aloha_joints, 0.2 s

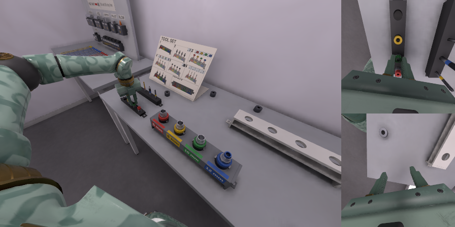R joints 114 94 -79 132 -128 140 -109, 312 -400 1053, 0 -1 -100, 99 11 0, 62. L joints 111 60 -113 87 -112 92 -126, 529 406 907, 0 0 -100, 83 -55 0, 17. Torso joints 275. Base. Head 23 46. Camera 167 31 1311, 64 27 -72, 39 -92 0
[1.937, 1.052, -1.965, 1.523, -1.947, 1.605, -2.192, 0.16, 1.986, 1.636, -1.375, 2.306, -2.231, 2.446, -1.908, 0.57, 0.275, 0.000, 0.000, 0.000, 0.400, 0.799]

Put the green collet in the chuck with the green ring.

[1.985, 1.055, -1.965, 1.533, -1.952, 1.661, -2.211, 0.00, 1.986, 1.637, -1.375, 2.306, -2.231, 2.446, -1.909, 0.57, 0.275, 0.000, 0.000, 0.000, 0.399, 0.799]
